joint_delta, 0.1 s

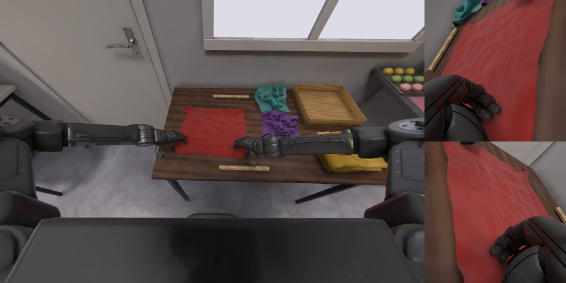R joints 78 51 -121 115 19 -31 66, 435 -135 774, 3 2 -100, 76 65 4, 46, tips 13 10 104, 18 69 106, 3 69 106, -11 69 102, -23 71 92. L joints 81 52 -123 106 43 -19 36, 465 160 773, 2 -1 -100, -65 76 -3, 46, tips 12 -10 104, 18 -68 105, 4 -69 105, -11 -69 102, -23 -71 92. Torso joints 713. Base. Head 0 58. Camera 122 0 1368, 53 0 -85, 0 -100 0

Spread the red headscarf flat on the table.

R498499500498500501500497t500502500i500498500m500498500r500498500l500500500 L495499501495497504501497t501498500i500502500m500502500r500502500l500502500 B500500500 E500500
